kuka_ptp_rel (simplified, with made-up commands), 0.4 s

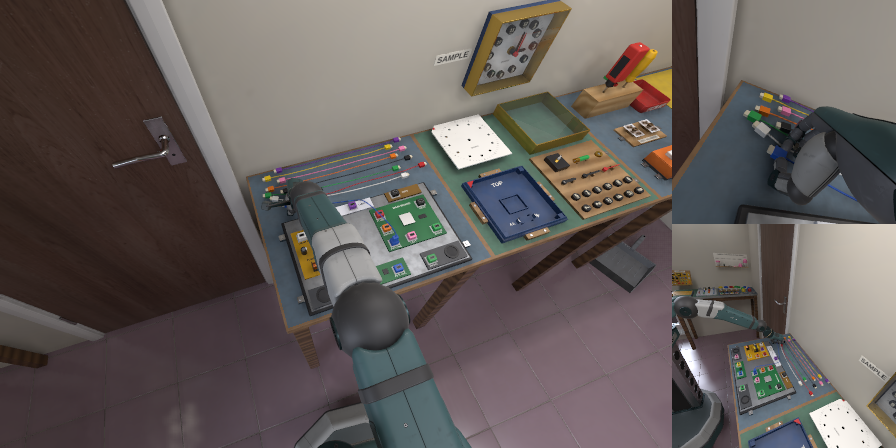R joints -97 77 44 19 23, -58 785 -19, -25 6 -97, 21 98 1, 2, tips 18 34 106, 19 58 108, 7 44 72. Torso joints 640. Base. Head 77 58. Camera -45 239 743, 11 51 -85, 98 -22 0

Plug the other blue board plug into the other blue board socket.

PTP_REL {A1 0.09, A2 -0.01, A3 0.04, A4 -0.02, A5 -0.06}
GRIP(0.0)
SET_thumb({thumb_x 0.2, thumb_y 1.0, thumb_z -1.0})
SET_index({index_x 0.4, index_y -1.2, index_z -0.4})
SET_middle({middle_x 0.0, middle_y 0.0, middle_z -3.4})
